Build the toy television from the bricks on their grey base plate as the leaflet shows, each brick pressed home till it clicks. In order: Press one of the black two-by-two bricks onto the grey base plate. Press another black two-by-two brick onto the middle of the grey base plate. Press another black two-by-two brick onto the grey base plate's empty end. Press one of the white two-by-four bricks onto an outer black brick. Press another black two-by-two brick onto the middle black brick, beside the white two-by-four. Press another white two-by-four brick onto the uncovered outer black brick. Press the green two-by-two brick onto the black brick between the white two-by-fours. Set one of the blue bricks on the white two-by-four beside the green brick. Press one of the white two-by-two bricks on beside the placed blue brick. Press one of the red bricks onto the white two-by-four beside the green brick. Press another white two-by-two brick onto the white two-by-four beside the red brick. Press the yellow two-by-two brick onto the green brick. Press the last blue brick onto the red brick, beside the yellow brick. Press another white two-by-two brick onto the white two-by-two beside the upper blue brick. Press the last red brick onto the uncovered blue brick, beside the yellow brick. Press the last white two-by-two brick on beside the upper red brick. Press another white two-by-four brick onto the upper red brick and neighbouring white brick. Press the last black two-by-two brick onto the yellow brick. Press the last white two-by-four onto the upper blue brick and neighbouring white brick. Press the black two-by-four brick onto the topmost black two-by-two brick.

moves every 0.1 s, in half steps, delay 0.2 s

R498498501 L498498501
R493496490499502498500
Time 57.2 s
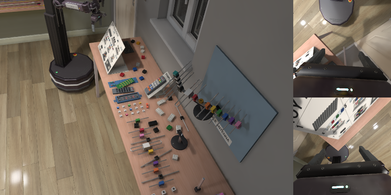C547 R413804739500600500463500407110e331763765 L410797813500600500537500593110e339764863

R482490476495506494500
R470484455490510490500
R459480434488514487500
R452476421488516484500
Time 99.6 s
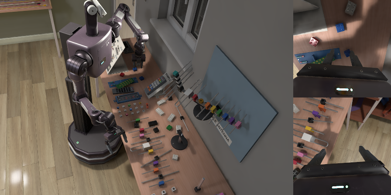C547 R485837455534588466429500429110e412815536 L509839650500600501599500511050e471741708

L498500394497502501500
L498500394
L499500394500500500500e614506398
L500500393e604500387
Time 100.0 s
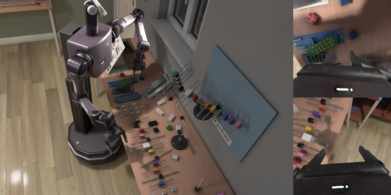C547 R485837454534588466429500429110e412815536 L509839626500600500600500510050e500743696

L500500393
L497500391
L498500394e555490378
L499500394e541488379
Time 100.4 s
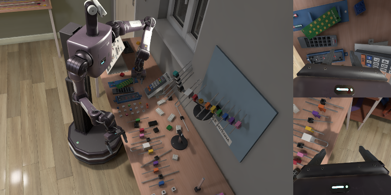C547 R485837454534588466429500429110e412814536 L510839602500600501599500510050e522744672

L499500394e526498386
L497500395
L501500395
L499502396e498490394
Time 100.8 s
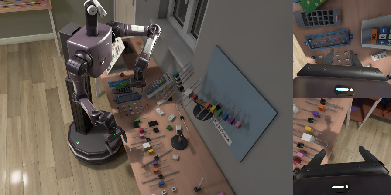C547 R485837454534588466429500429110e412815537 L510840578500600501599500510050e532743645

L499500396e490478392
L501498395498502499500
L500500397
L500500397
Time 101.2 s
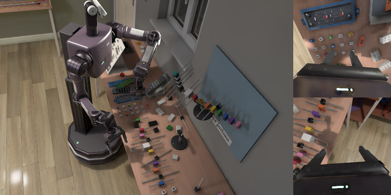C547 R484837454534588466429500429110e412815537 L510840554500600501600500510050e531742621

L501500395
L499502399
L500510406
L502518420e442512424
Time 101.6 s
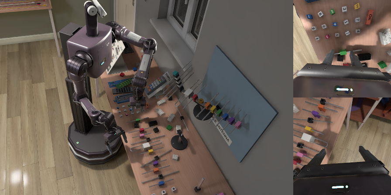C547 R485837454534588466429500429110e412815537 L511841530500600501600500509050e524744600

L502528452
L502530483
L502520501
hold
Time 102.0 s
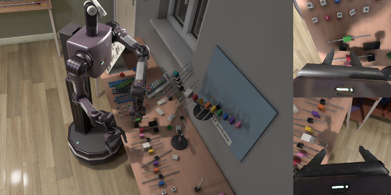C547 R484837454534588466429500429110e412814537 L510846515500600501600500509050e512747584

hold
hold
hold
hold
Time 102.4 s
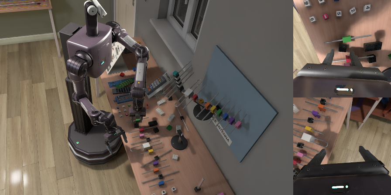C547 R484837454534588466429500429110e412814537 L511847516500600500600500509050e512749584

L500498504
L501498507
hold
hold
hold
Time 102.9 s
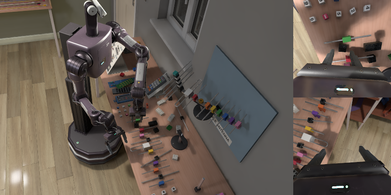C547 R484837454534588466429500429110e412814537 L511847516500600500600500509050e512749584

L501512503
L503526504500502500500
L501534503
L501538503500502500500
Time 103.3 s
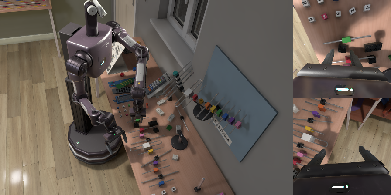C547 R484837454534588466429500429110e412814537 L511849516500600500600500509050e512750584

L498534504
L498524504
hold
L499500502
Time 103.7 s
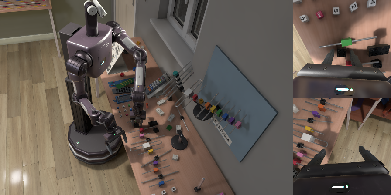C547 R484837454534588466429500429110e412814537 L512857516500600501600500508050e509754582

L499498502500500500470
hold
hold
hold
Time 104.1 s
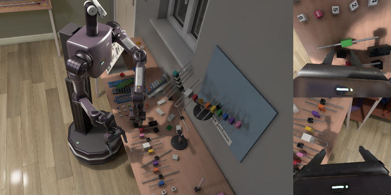C547 R484837454534588466429500429110e412814537 L512858516500600501600500508050e509755582

hold
hold
hold
hold
